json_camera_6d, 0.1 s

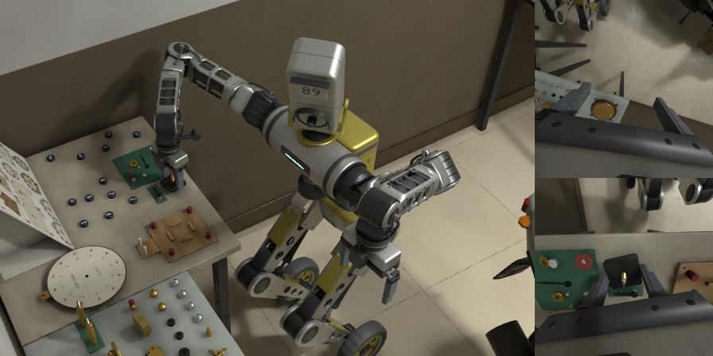R -274 4 2033, -1 71 70, 69 51 -51, 55. L 198 201 1410, -1 71 70, 62 55 -55, 110. Base. Camera 1469, 1 -71 -70
{"right": {"position": [-0.274, 0.004, 2.033], "rotation": [0.722, -0.482, 0.497, 0.692, 0.511, -0.509], "gripper": 0.055}, "left": {"position": [0.198, 0.201, 1.410], "rotation": [0.781, -0.434, 0.448, 0.624, 0.554, -0.551], "gripper": 0.110}, "base": [0.000, 0.000, 0.000]}

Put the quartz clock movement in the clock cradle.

{"right": {"position": [-0.270, -0.008, 1.994], "rotation": [0.746, -0.464, 0.478, 0.666, 0.529, -0.527], "gripper": 0.045}, "left": {"position": [0.198, 0.202, 1.410], "rotation": [0.781, -0.434, 0.448, 0.624, 0.554, -0.551], "gripper": 0.110}, "base": [0.000, 0.000, 0.000]}
